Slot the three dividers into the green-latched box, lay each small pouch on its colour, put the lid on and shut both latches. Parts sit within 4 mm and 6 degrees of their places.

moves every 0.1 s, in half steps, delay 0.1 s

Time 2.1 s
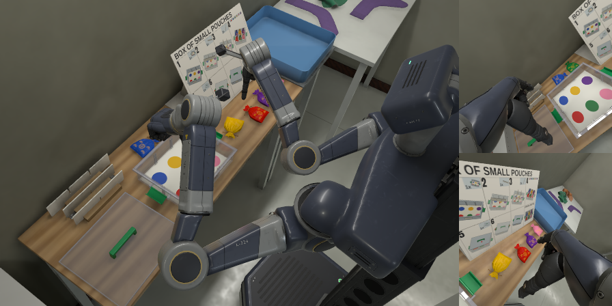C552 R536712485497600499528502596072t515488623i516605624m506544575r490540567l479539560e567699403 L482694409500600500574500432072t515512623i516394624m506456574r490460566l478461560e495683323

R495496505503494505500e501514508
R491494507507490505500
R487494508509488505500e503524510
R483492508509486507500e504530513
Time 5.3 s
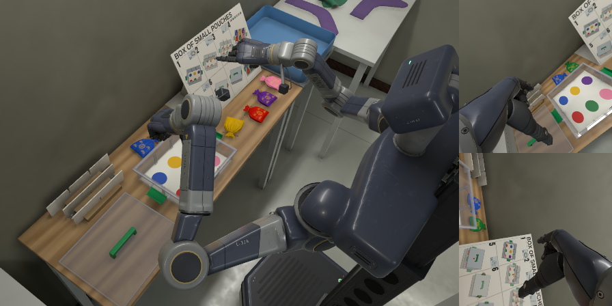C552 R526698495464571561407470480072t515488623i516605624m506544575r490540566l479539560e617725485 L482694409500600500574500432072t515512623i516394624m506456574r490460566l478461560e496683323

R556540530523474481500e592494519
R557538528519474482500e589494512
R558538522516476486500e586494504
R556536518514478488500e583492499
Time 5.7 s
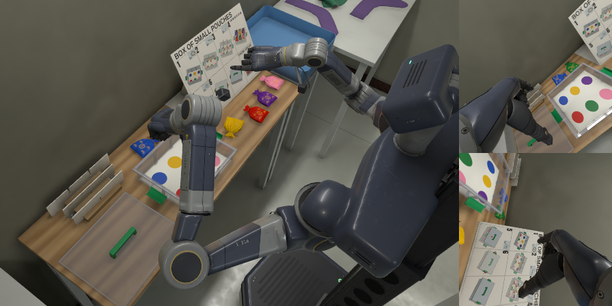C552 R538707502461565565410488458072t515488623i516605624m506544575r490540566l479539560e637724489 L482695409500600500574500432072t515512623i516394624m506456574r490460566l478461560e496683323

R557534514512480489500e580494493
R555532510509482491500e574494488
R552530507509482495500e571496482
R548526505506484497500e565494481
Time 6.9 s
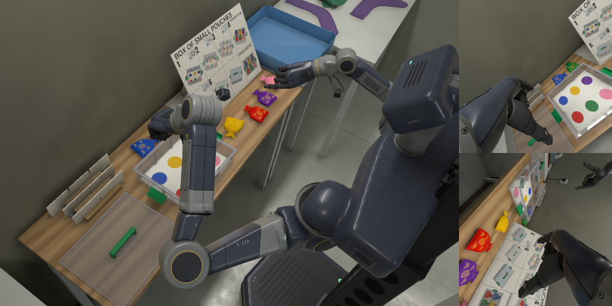C552 R565722505447558561425501434072t515488623i516605624m506544575r490540566l479539560e678721477 L482694409500600500574500432072t515512623i516394624m506456574r490460566l478461560e496683323

R516504498e516496488
R512504498e511498491
R508502497500500502500e509498495
R504500499e504500499
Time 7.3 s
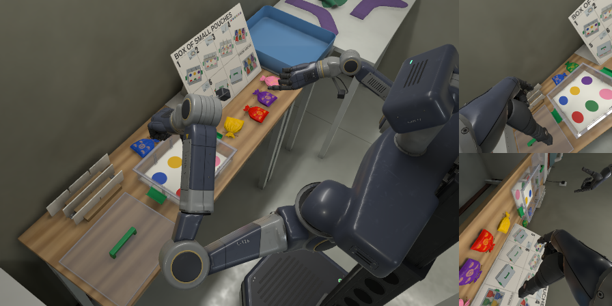C552 R568723505445558560426500433072t515488623i516605624m506544575r490540566l479539560e682721474 L482694409500600500574500432072t515512623i516394624m506456574r490460566l478461560e496683323

hold
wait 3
R502498498
R503498496
hold
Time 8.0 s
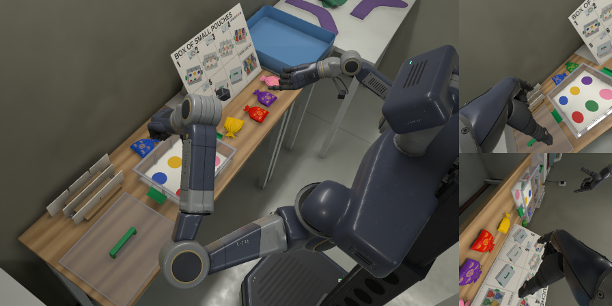C552 R568723505445558560426500433072t515488623i516605624m506544575r490540566l479539560e682721473 L482694409500600500574500432072t515512623i516394624m506456574r490460566l478461560e495683323

R502498498
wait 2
B501501503
B504503516
B507506533
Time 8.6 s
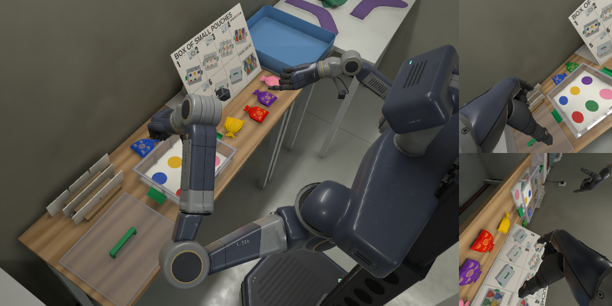C552 R568723505445558560426500433072t515488623i516605624m506544575r490540566l479539560e682721473 L482694408500600500574500433072t515512623i516394624m506456574r490460566l478461560e495683323

B510508545
B511508546
L499500496 B509506537
B504503519
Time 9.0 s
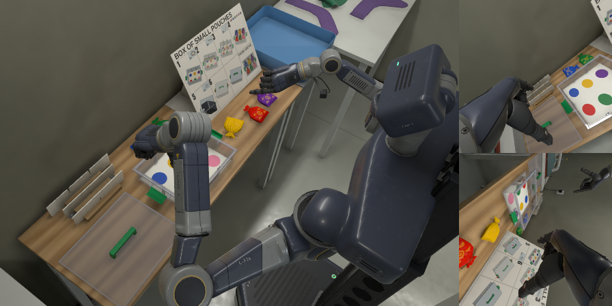C552 R548723498438558553435500424072t515488623i516605624m506544575r490540566l479539560e665721481 L473695393500600500581500442072t515512623i516394624m506456574r490460566l478461560e497683310

hold
hold
hold
hold
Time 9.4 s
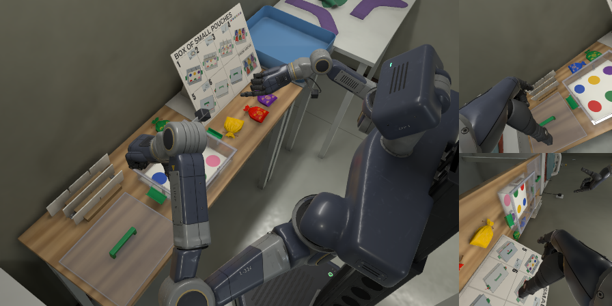C552 R543723496436557551437500422072t515488623i516605624m506544575r490540566l479539560e660721482 L472694388500600500583500445072t515512623i515394624m506456574r490460566l478461560e498683305

hold
hold
hold
hold
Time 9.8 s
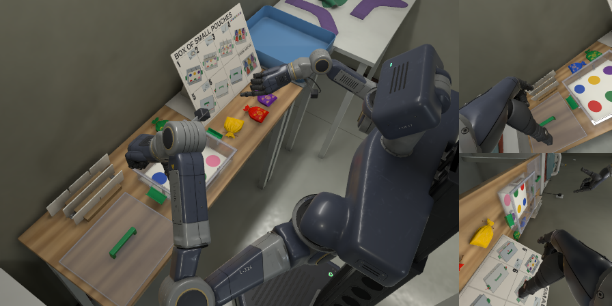C552 R542723496436558551437500422072t515488623i516605624m506544575r490540566l479539560e660721482 L471695388500600500583500445072t515512623i515394624m506456574r490460566l478461560e498683306

hold
R500494500t500502501i500498501 L487494504500500502500t500498501i500502501
R500492502t500510501i500490501 L472490512497500506500t500490501i500510501
R500506502500498500500t500512501i500489501 L465494517497500506500t500488501i500511501
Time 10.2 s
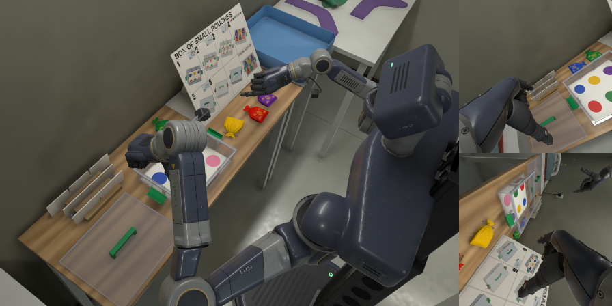C552 R543722496436557551437500422071t515488623i516605624m506544575r490540566l479539560e660721483 L470694388500600500583500445071t515512623i515395624m506456574r490460566l478461560e498683306

R502520502t500513501i500487501 L463500517497500506500t500487501i500512501
R502516500i499487500 L464502515497500508500i500513500
Rt500504499i499487500 L464502515497500508500t500496499i500513500
Rt500503498i500489500 L464506515497498508500t500497498i500511500e494490515
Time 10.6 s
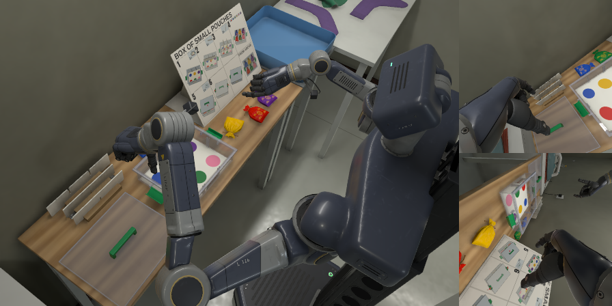C552 R542725497436558551438500422048t515503626i515589626m506544575r490540566l479539560e660722482 L462694392495600497583502444048t515497626i516410626m506456574r490460566l478461560e496681311

Rt500508499 L464508515497498508500t500492499i500512500e494492517
Rt500511500i500495500 L464508515497500508500t500489500i500512500
Rt500511500i500495500 L463510517497500508500t500489500i500512500
Rt500502500m500500499 L465512517497500508500t500489500i500512500
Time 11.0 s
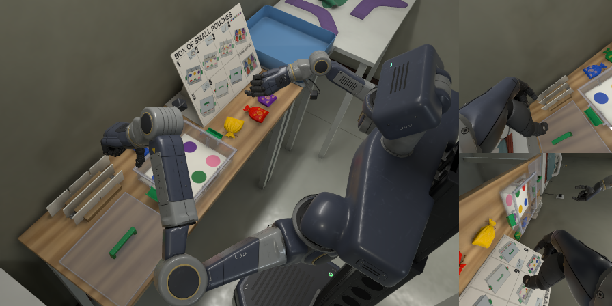C552 R542725496436558551438500422036t515510624i515578626m506544575r490540566l479539560e660722482 L453695396490599494583505445033t515490624i516426626m506456574r490460566l478461560e494680315

Rt500509499i501487498m500500498r500500498l500500498 L466512515497500506500t500490500i500505500
Rt500503500i500499500m500499500r500500499l501500500 L464512513497498506500t500490500i500506500
Rt500504500m500500501 L466514513497498508500t500489500
Rm500500501r500500501l500500501 L466516515497500508500t500499499i500504499e496498516
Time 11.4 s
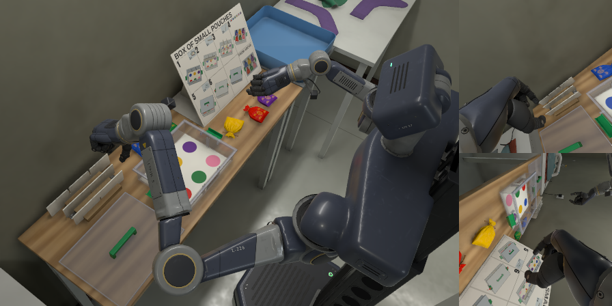C552 R542725496436558551438500422022t515519624i516569625m506544573r490540565l479539559e660722482 L445698400486599492583507445016t515477625i516436626m507456574r490460566l478461560e493681320

L466516515497500508500t501490497i502512496m500500498r500500498l501500498e496498518
L468516514497500508500t500497500i500501500m499500500r500501500l501500500
L468518514497498508500t501491499i501506499m500500499r500500499l501500499
L468520514497498508500t501487496i502510496m500500497r500500497l500500498
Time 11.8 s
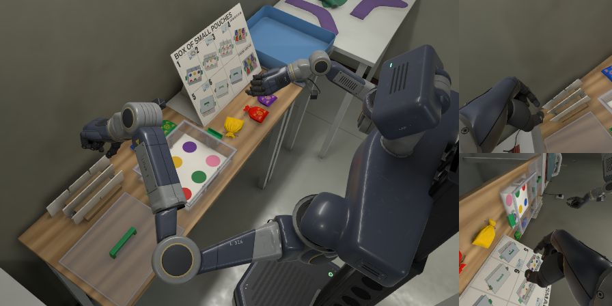C552 R542725496436558551438500422024t515519624i515574625m506544574r490540566l478539559e660722482 L437702403481598489583510445003t516468623i517445624m506456573r490460565l479461559e492681324

L468522514497500508500t499500501i499495501m500500501r500500501l500500501
L468522514497500506500i498491502l500500501
L470522514497498506500m500500502r500500502
L472524512497498508500m500500501
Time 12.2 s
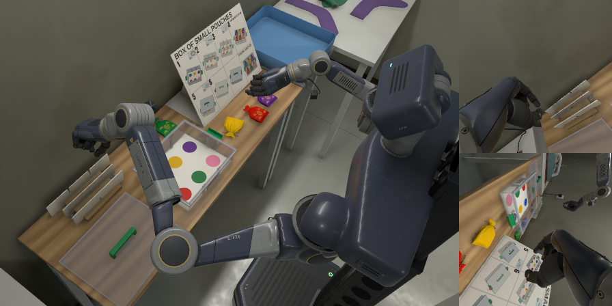C552 R542725496436558551438500422024t515519624i515574625m506544574r490540566l478539560e660722482 L429707406477596486583512445001t515465624i516442625m506456573r490460565l479461559e491683329

L472528512497500508500
L472528512497500508500
L472528512497498508500e499508520
L474530511499498508500e497508522
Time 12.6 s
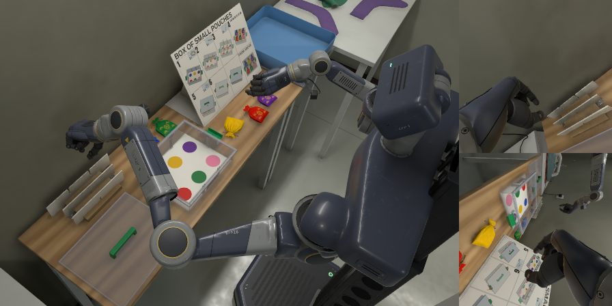C552 R542725496436558551438500422024t515519624i515574625m506544574r490540566l478539560e660722482 L422713410472594483583515446005t515468625i515439625m506456574r490460566l479461560e490686333

L476530511499498508500e500510518
L477532509497500506500
L479532509497500506500
L481538507497498508500
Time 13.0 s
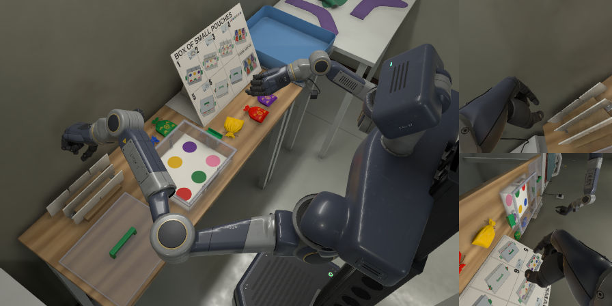C552 R542725496436558551438500422024t515519624i515574625m506544574r490540566l478539560e660722481 L416720412468593481582518446005t515468625i515439625m506456575r490460566l479461560e490687337

L481536507497498508500
L483536508497498508500
L485536506497498508500
L487538506497500506500
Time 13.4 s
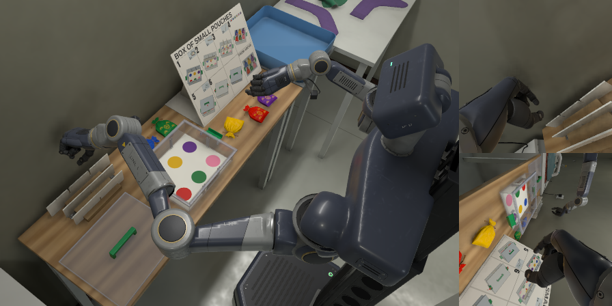C552 R542725497436558551438500422024t515519624i515574625m506544574r490540566l478539560e660722481 L411728414463590478582521447005t515468625i515439625m506456575r490460566l479461560e490692342

L487540504497500506500
L489542505497498508500
L491542505497498508500
L494542503497498506500e503514519
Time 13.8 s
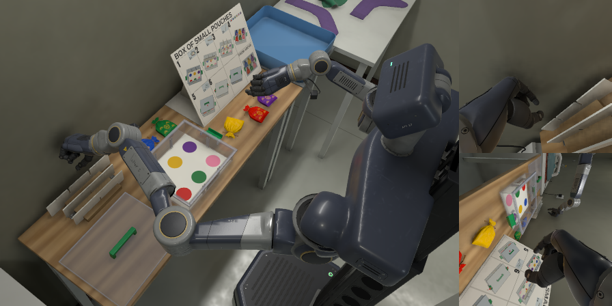C552 R542725496436558551438500422024t515519624i515574625m506544574r490540566l478539560e660722481 L408737416459588476582523447005t515468625i515439625m506456575r490460566l479461560e491696346

L496542501497498506500
L496540501497498508500
L498542502497498508500
L500540500497498506500
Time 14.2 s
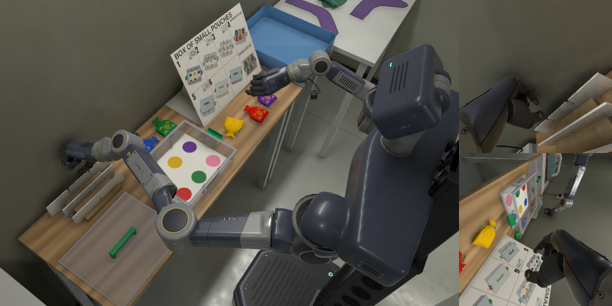C552 R542725497436558551438500422024t515519624i515574625m506544574r490540566l478539560e660722482 L406746417456585473581526448005t515468625i515439625m506456575r490460566l479461560e492700349

L502534498497498506500
L502518498
hold
hold
